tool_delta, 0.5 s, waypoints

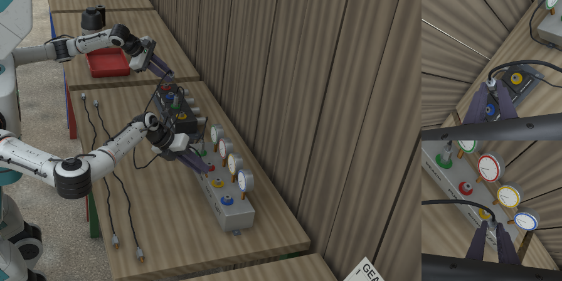R 58 988 1327, 68 71 19, 68 -52 -52, 20. L -80 906 1790, 68 68 25, -22 52 -82, 20. Base. Camera 1144, 5 55 83, 100 -9 0

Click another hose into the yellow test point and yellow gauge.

R528509540527505535480 L499539579473503467480 B500500500
